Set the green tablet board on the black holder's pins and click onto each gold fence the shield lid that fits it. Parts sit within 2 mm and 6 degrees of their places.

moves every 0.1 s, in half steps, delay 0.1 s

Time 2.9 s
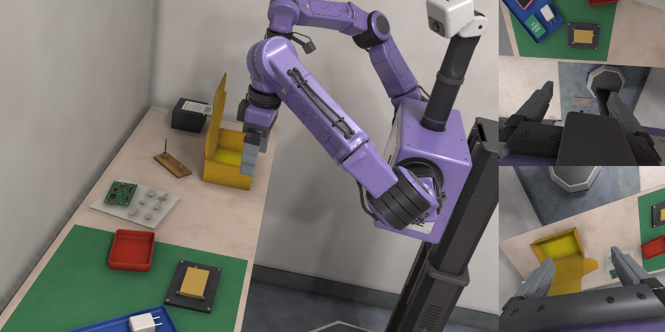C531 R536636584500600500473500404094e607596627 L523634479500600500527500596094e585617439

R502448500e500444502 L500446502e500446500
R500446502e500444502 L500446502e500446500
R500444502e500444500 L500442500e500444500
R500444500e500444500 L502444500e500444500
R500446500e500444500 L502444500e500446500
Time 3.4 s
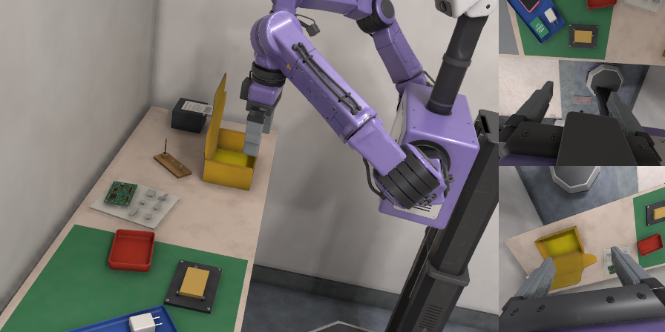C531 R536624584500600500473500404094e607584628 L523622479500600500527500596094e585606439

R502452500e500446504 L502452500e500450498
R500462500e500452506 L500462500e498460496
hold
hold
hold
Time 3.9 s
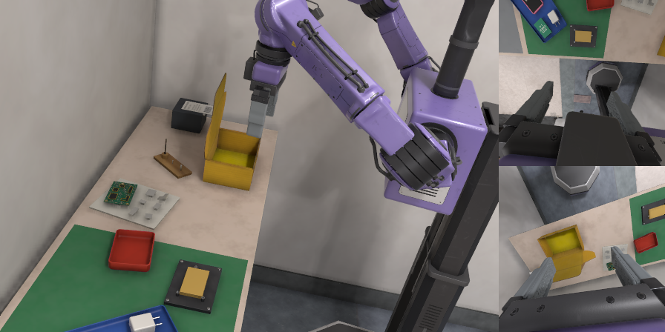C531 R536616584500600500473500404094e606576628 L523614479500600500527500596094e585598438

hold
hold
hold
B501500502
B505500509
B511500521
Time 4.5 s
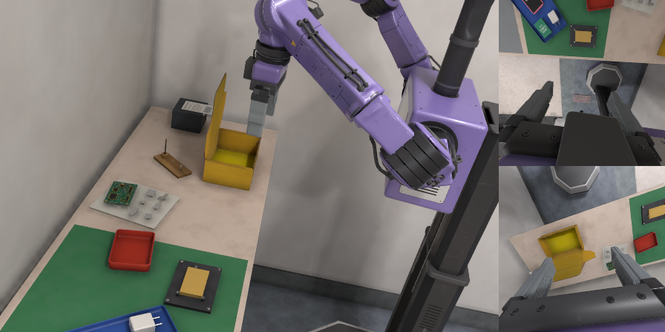C531 R536616584500600500474500404094e605576628 L523614479500600500526500596094e585598438

B517501535
L496502498 B523501546
L496502496 B528501555
R498500496 B533502563
R498500498 L500500498 B536502572
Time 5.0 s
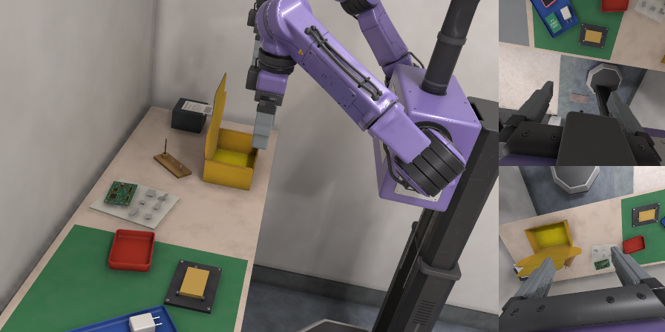C531 R522616569500600500488500401094e581576621 L524614463500600500512500599094e592598430

B539503578
B541503580
R500500496 L500500496 B542503583
B542503582
B541503581
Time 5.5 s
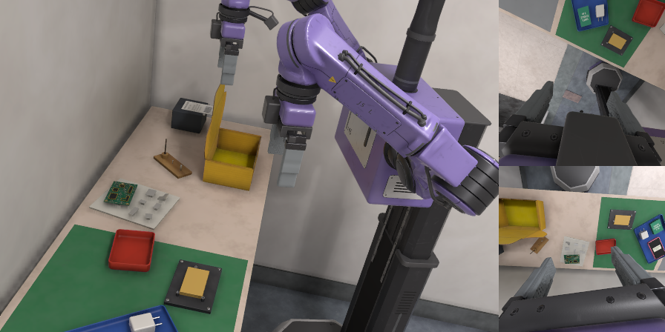C531 R501616534500600500516500401094e542576600 L533614433500600500484500599094e608599420

B540503577
B537503571
B533502565
B528502555
L502498504 B523502544
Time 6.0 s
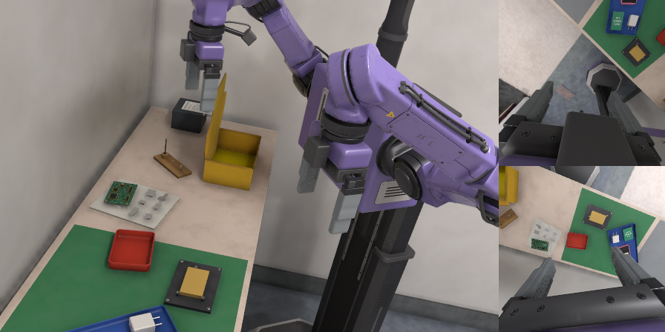C531 R491616497500600500541500409094e515576574 L548614408500600500459500591094e623599416

R502498506 B518501534
R502498506 B511501521
L500498504 B505501510
R500498506 L498498506
hold
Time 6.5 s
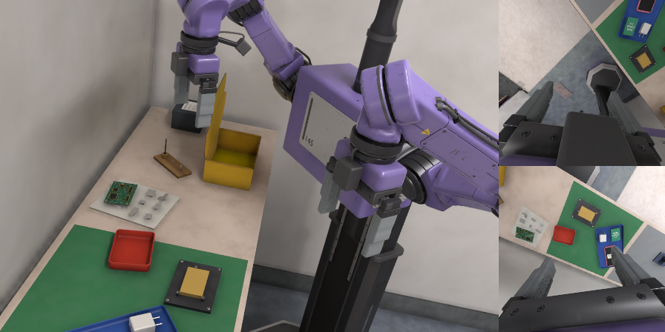C531 R489616485500600500549500413094e508576566 L554614401500600500451500587094e627598415

hold
R500500500
hold
L500500498
hold
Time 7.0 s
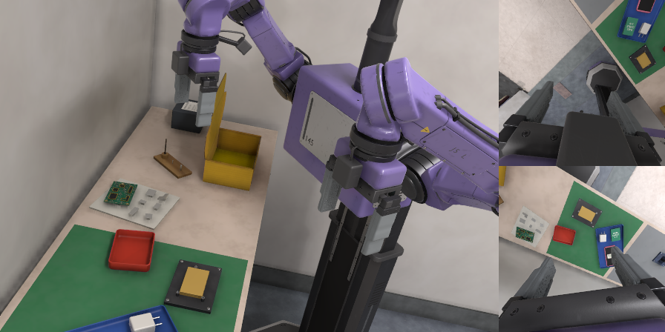C531 R489616485500600500549500413094e508576566 L554614402500600500451500587094e627598415

hold
hold
hold
hold
R496510506500504500496 B500500500
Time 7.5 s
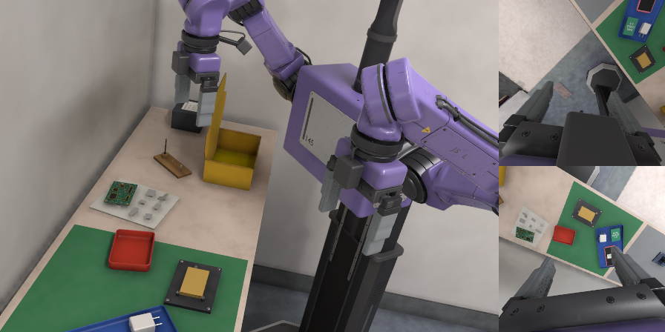C531 R489616485500600500549500413094e508576566 L554614402500600500451500587094e627598415

R493522516500512500500
R484546531500522500500
R473570547500534500500
R460596566500548500500
R453614581500560500500
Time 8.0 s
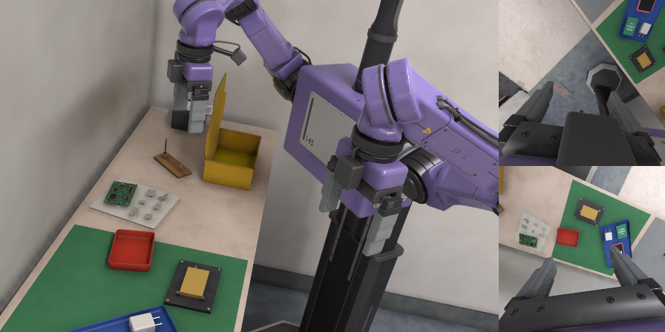C531 R485626492500600500533500406090e503578574 L554614401500600500451500587094e627598415

R449626591500568500500
R448630595500572500500
R446632597500574500500
R446630597500574500500
R446630597500574500500e476546575
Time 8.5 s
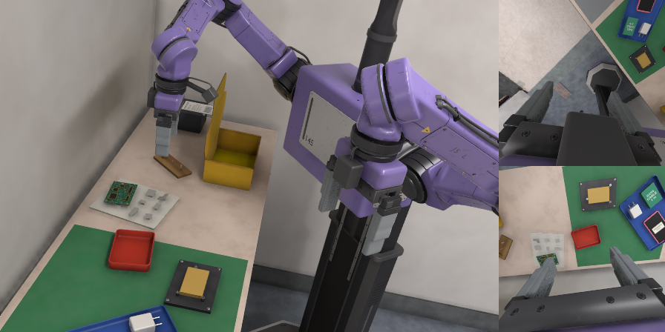C531 R474653511500600500483500402090e494587592 L554614402500600500451500587094e627598415

R446630597500574500500
R446630599500576500500
R446632599500576500500
R444630597500574500500
R444632597500574500500
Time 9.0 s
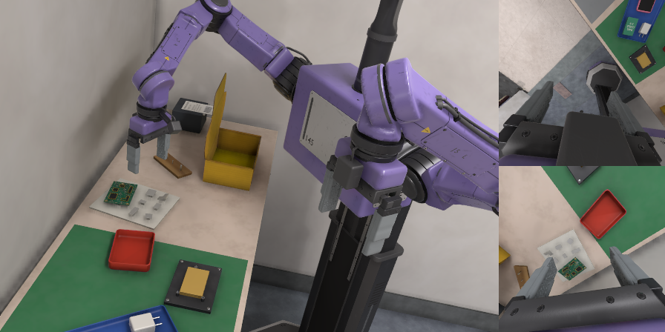C531 R462681531500600500435500424090e490598606 L554614402500600500451500587094e627598415

R444630597500574500500
R444628597502574500500
R446618599502574500500
R446602597502572500500
R449578591500568502500
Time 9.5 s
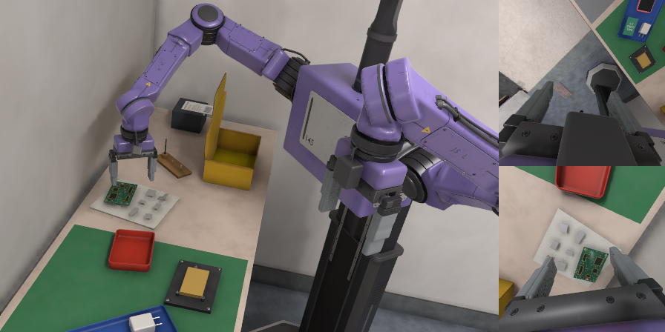C531 R450706551501600500405501468090e488611614 L554614402500600500451500587094e627598415

R453554583500562502500
R462532568500552502500
R471516552500540502500
R482508531500526500500
R491504516
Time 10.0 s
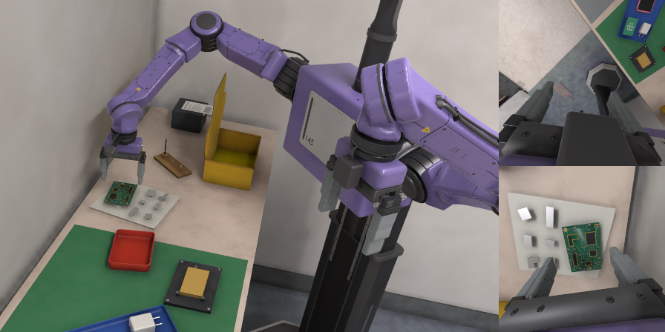C531 R442714564500600500400500504090e489616619 L554614402500600500451500587094e627598415

hold
hold
hold
R500510500500500502494
R502524498
R502540498
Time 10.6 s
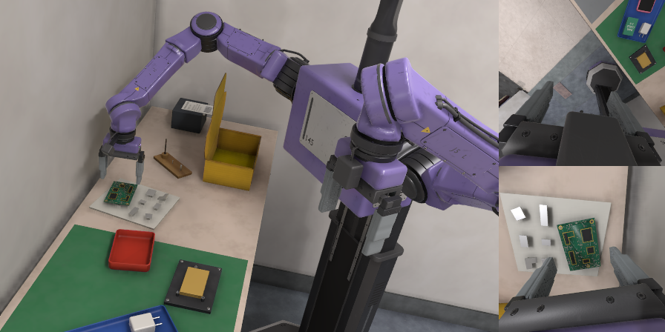C531 R442715565500600500400500506084e489617619 L554614402500600500451500587094e627598415

R502550496
R502550498
R502544498
R500532500
R500522500
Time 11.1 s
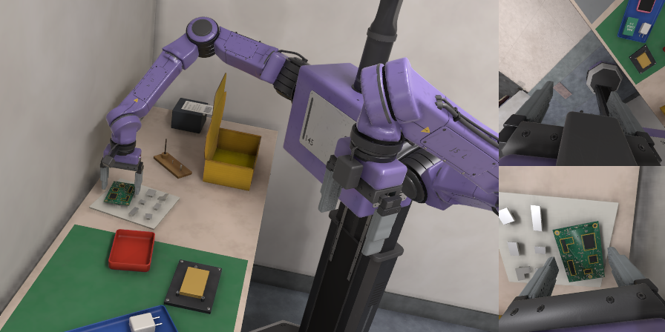C531 R442724564500600500400500506084e487620616 L554614402500600500451500587094e627598415

hold
hold
hold
hold
R500500502502500500471
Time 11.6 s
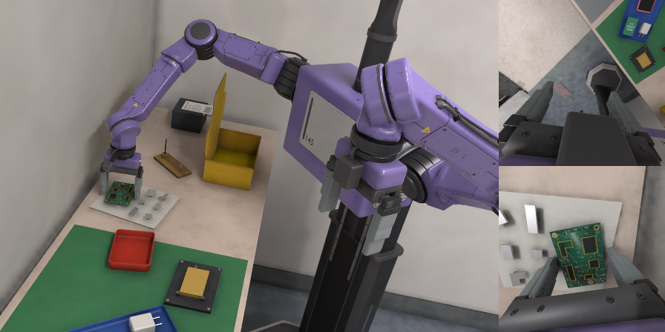C531 R442726564500600500400500506084e486621616 L554614402500600500451500587094e627598415

hold
hold
R500500500500500500500
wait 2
R500480500
R502458498
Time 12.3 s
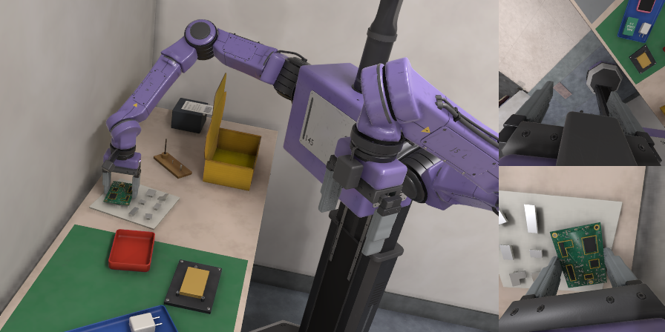C531 R442726565500600500400500506071e486621616 L554614402500600500451500587094e627598415

R509434486
R524422469
R544422438500502500500
R565430408
R585454379500504498500
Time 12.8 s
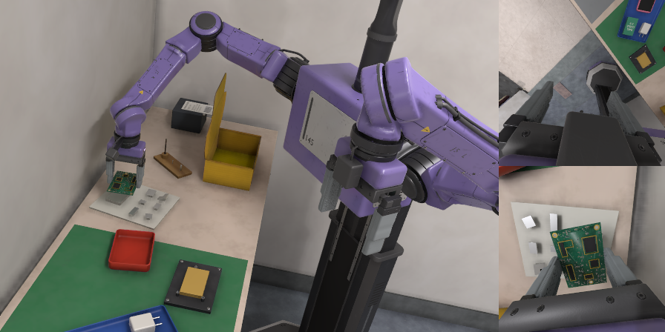C531 R448712556499600500400499507071e488614617 L554614402500600500451500587094e627598415

R598476361500504498500
R605492352500504498500
R607500350500504500500
R607500350498504500500
R607502348498504500500
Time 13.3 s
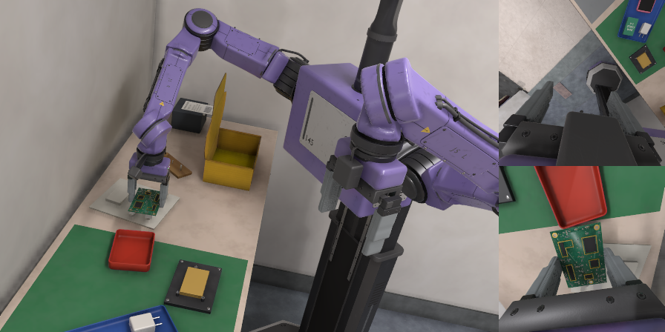C531 R469709527499600501400499510071e483610597 L554614402500600500451500587094e627598415

R607508348498504500500
R609518348498504500500
R607532348498504500500
R605544354498504500500
R590552373498504500500
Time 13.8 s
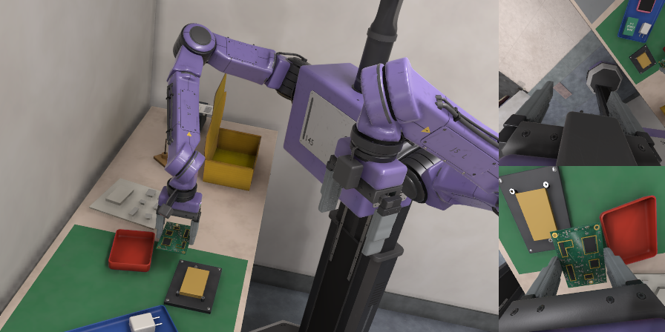C531 R492713497499600501401499512071e484614568 L554614402500600500451500587094e627598415

R574554398
R548546433
R526536461498502500500
hold
R502510494
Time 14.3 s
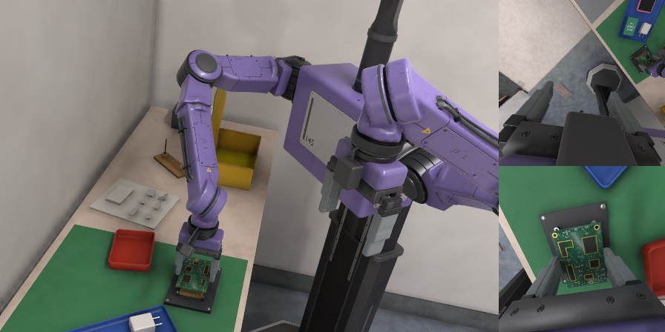C531 R502721483499600501401499514071e489622553 L554614401500600500451500587094e627598415

hold
hold
hold
R498504500
R498510500498500500500
R498514500
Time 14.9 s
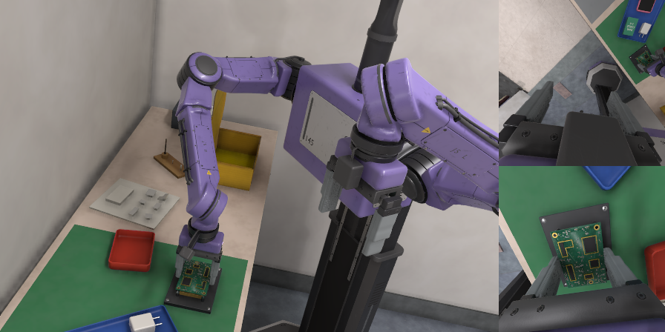C531 R502722482499600500401499514071e489623552 L554614402500600500451500587094e627598415

R500514500
R500514500
R500512500
R500508500
hold
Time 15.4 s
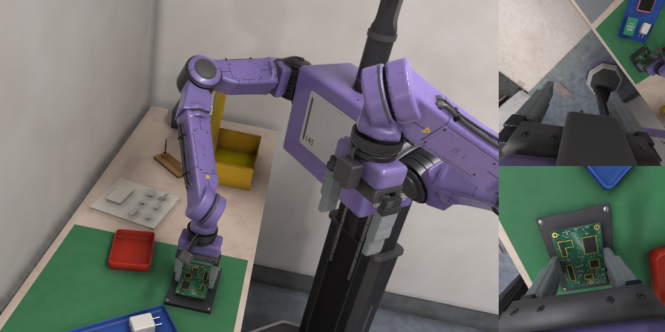C531 R502725482499600500401499514071e489625552 L554614402500600500451500587094e627598415

hold
R500502500500500500511
hold
R500500500
hold
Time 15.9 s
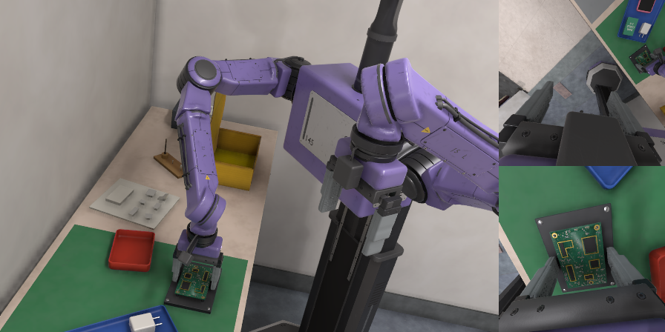C531 R502725482499600500401499514082e489625552 L554614402500600500451500587094e627598415

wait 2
R500486500
R500472502
R498456504
R495448512
R480446531500502500500e490456535
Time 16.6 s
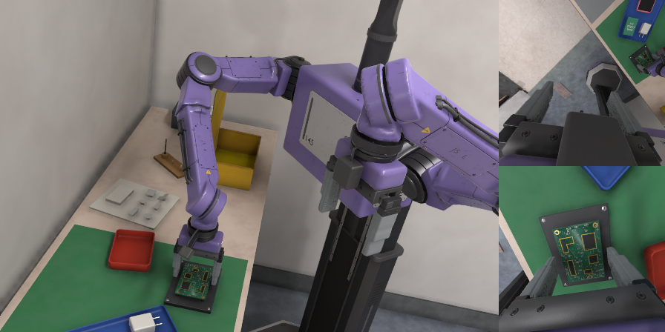C531 R502720483499600500401499514082e488621554 L554614401500600500451500587094e627598415

R465452558500504500460
R443470593500508500460
R427484618500510498460
R418496637502510498474
R416498643502510498500
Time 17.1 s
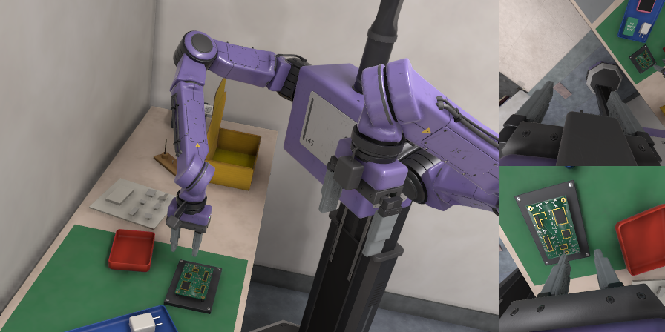C531 R490713501500600499402500519033e483614572 L554614402500600500451500587094e627598415

R417502645502510500500
R417502645502512500500
R421508648502512500500
R421514650502510500500
R423526650500510500500
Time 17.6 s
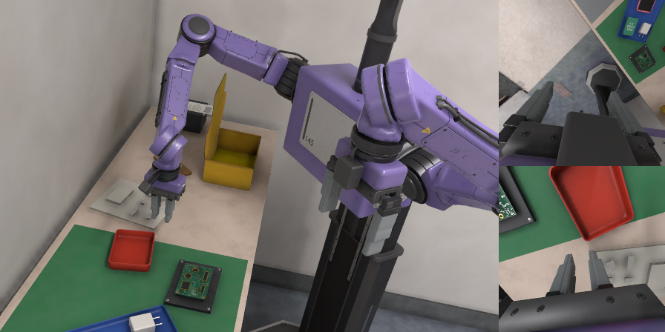C531 R473714531500600500404500527026e483612600 L554614402500600500451500587094e627598415

R427536646500510500500
R436544631502510500500
R448544607502508500500
R466538570
R482528541
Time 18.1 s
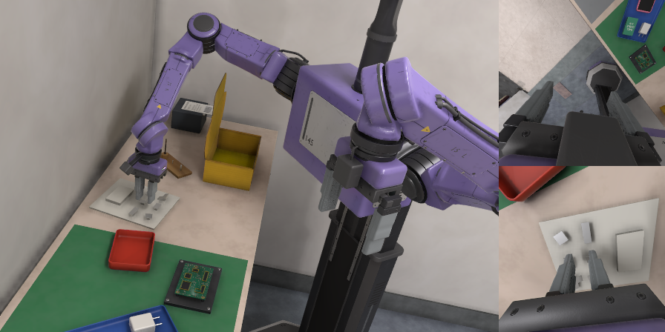C531 R460722555500600500406500533026e488617617 L554614402500600500451500587094e627598415

R493516518
R498508506
hold
hold
hold
R500506500
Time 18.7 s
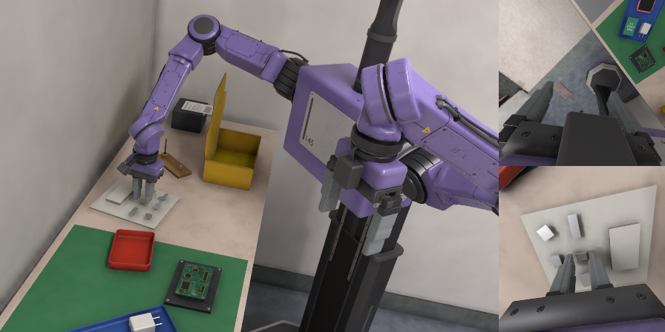C531 R459724558500600500406500533026e488618618 L554614402500600500451500587094e627598415

R500510498
R500512498
R500510500
hold
hold
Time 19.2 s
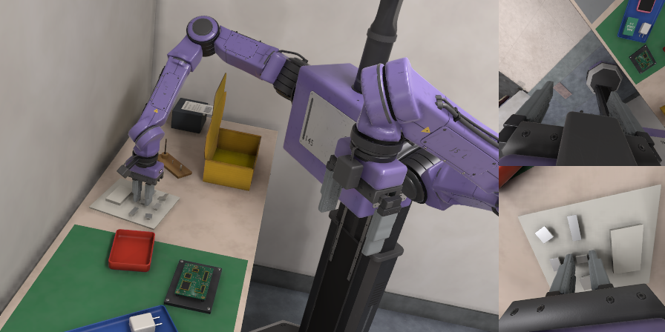C531 R459726557500600500406500533026e487619617 L554614402500600500451500587094e627598415

hold
R500500500500500500475
hold
hold
hold
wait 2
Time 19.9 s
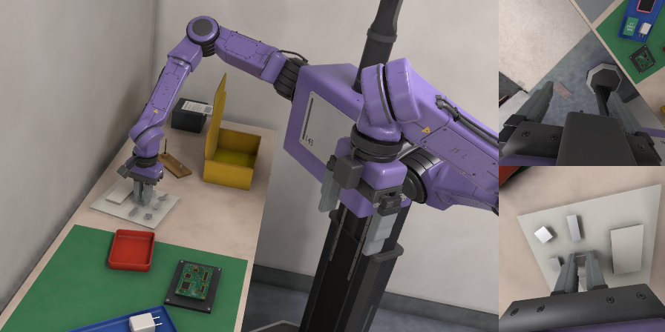C531 R459726557500600500406500533017e487619617 L554614402500600500451500587094e627598415

R500486500
R500472498
R505456484
R514448467500498500500
R530448432500496500500
R544454400500492500500
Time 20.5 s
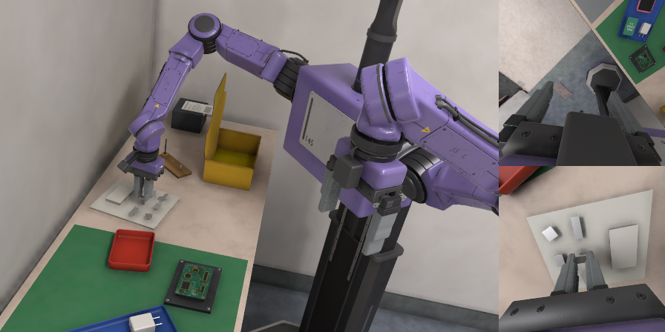C531 R460719554500600500405500533017e488615616 L554614402500600500451500587094e627598415

R558468371500490500500
R566484360500488500500
R575496354500488500500
R582502357500488498500
R588506359498488498500
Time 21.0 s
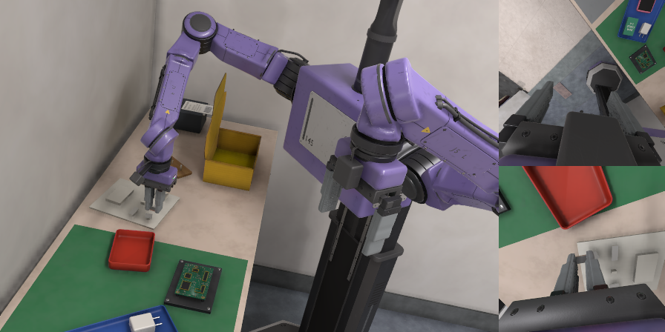C531 R473714528500600501403499526017e482612594 L554614401500600500451500587094e627598415

R592510363498488500500
R598516365498488500500
R600524372498490500500
R593530387498490500500
R577530408498492500500
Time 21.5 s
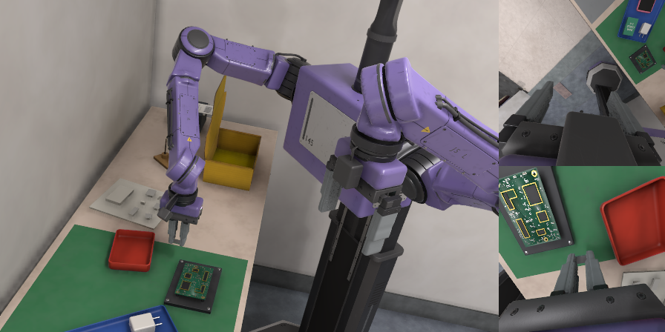C531 R493717501500600501402500517017e484617568 L554614402500600500451500587094e627598415

R552526439
R528520468
R511512487
hold
hold
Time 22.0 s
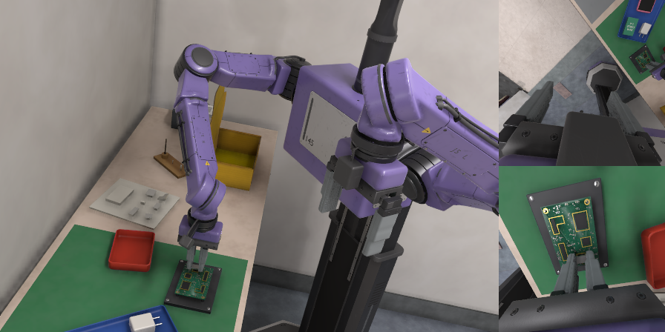C531 R502722491500600500401500515017e486621559 L554614402500600500451500587094e627598415

hold
R498504500
R498510502
R498512502
R500512502
hold
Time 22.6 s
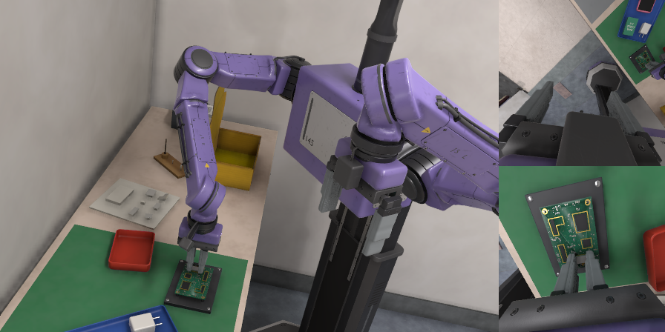C531 R502723491500600500401500515017e486622559 L554614402500600500451500587094e627598415

hold
R500504500500498500500
hold
hold
hold
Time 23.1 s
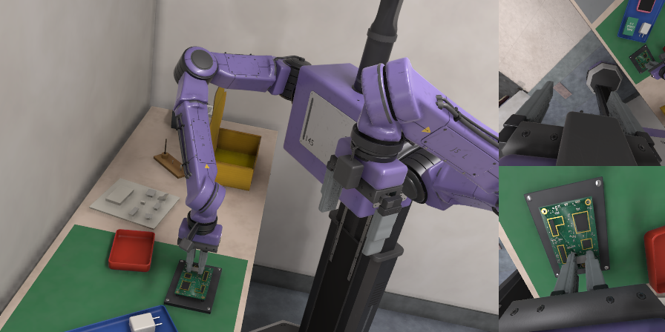C531 R502724491500600500401500514017e486622559 L554614402500600500451500587094e627598415

R500498500
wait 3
R500500500500500500510
R500500500500500500504
hold
hold
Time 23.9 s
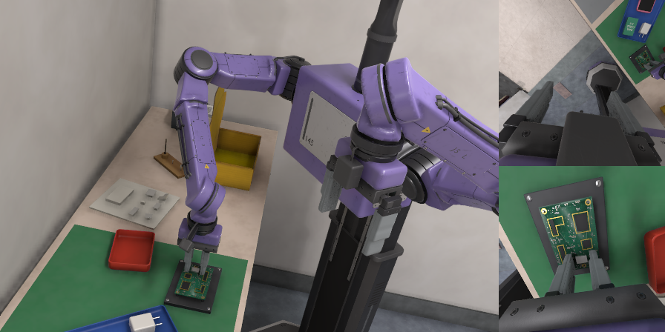C531 R502724491500600500401500514022e486622559 L554614402500600500451500587094e627598415

R500498500
R500492500
R500488500
R500490498
R500494496
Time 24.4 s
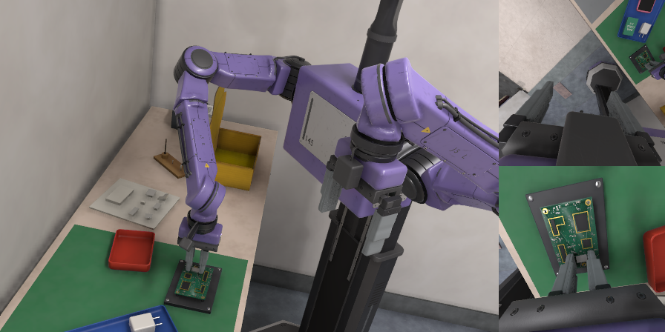C531 R502722491500600500401500514021e486621559 L554614402500600500451500587094e627598415

hold
hold
hold
R500500500500500500479
hold
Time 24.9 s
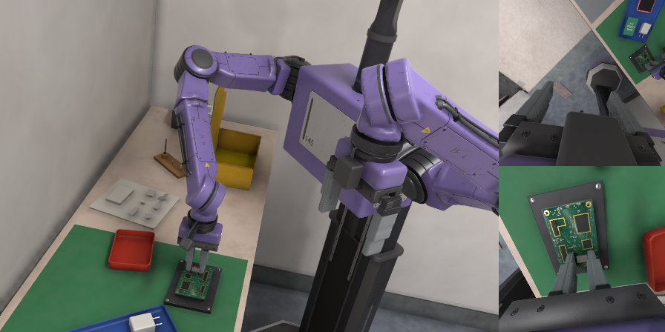C531 R502722490500600500401500514012e486621559 L554614402500600500451500587094e627598415

hold
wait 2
R500506500
R500510502
R500516502
R500516500
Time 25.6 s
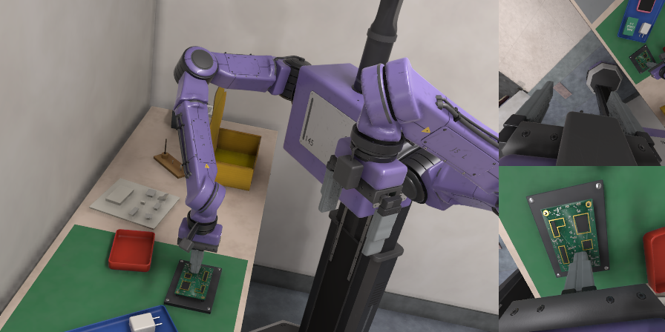C531 R502723490500600500401500514000e486622558 L554614402500600500451500587094e627598415

R500518500
R500520500
R500524500
hold
hold
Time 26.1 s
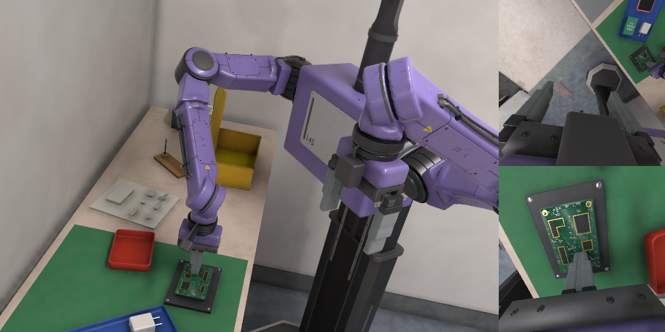C531 R502724490499600500401499514000e486622558 L554614402500600500451500587094e627598415

R500508500
R498492500
R496470504
R491450510
R476440531
R455446555500502500531
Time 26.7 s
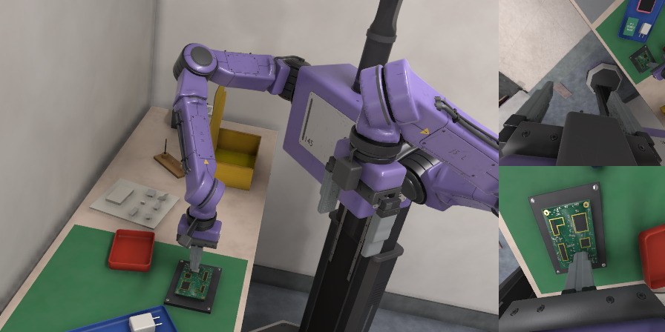C531 R500717491500600500401500514000e486618561 L554614401500600500451500587094e627598415

R427466586
R407484611
R398496630
R402500643500502500500
R411500651
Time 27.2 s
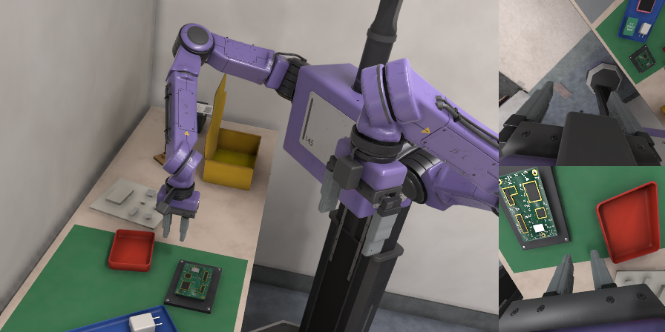C531 R482713513500600500401500515031e482613584 L554614401500600500451500587094e627598415

R421502658
R432506662502502500500
R442514665
R454526668
R464538666
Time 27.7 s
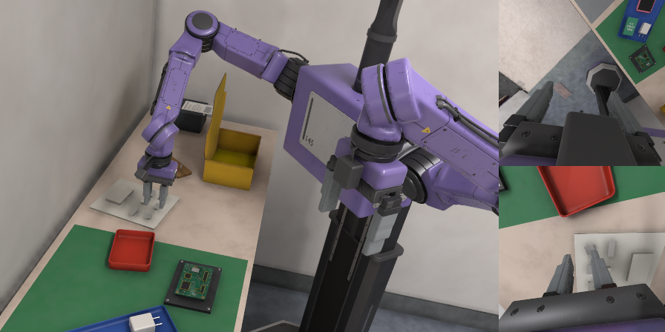C531 R467715546500600500401500516031e487614614 L554614402500600500451500587094e627598415

R473544649502502500500
R483546621
R489538580
R493530546
hold
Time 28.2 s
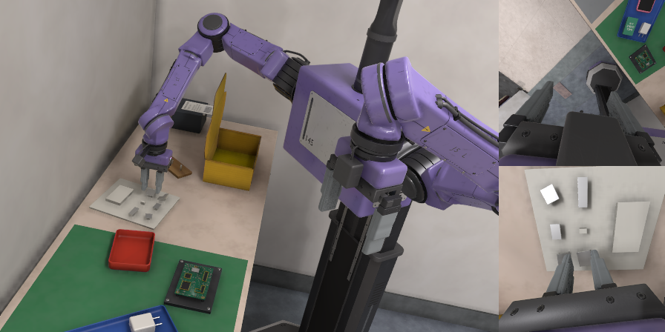C531 R463723569500600500401500517031e495619630 L554614402500600500451500587094e627598415

R498508508
hold
hold
hold
hold
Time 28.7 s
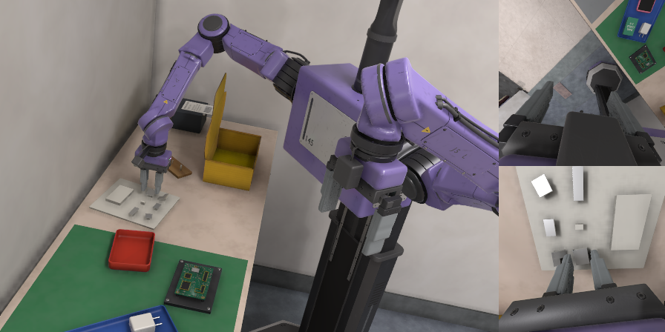C531 R463724570500600500401500517031e495620630 L554614402500600500451500587094e627598415

R500506498
R500512498
R500514498
R500510500
R500506500
hold
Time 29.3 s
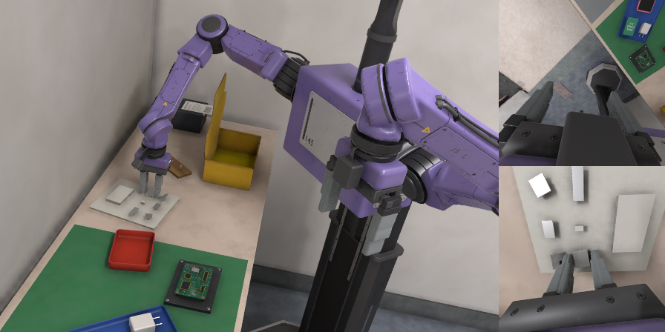C531 R463726570500600501401500517031e494620629 L554614402500600500451500587094e627598415

hold
hold
R500500500500500500469
hold
hold
